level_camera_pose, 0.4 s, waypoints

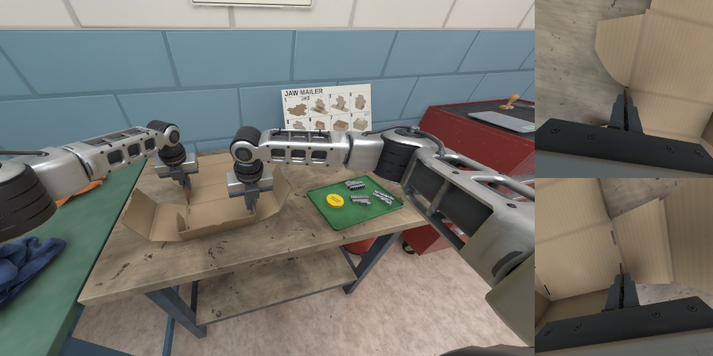R -48 390 353, -3 99 10, 97 0 25, 4. L -276 408 456, -5 99 15, 97 1 26, 3. Base. Head -13 39. Camera 445, 0 63 77, 100 0 0
R488597338497599510597500525004 L431602364495599515597501526003 B500500500 E500500

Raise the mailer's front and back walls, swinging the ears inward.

R487603341497599510597500525004 L433598361492595532597500524004
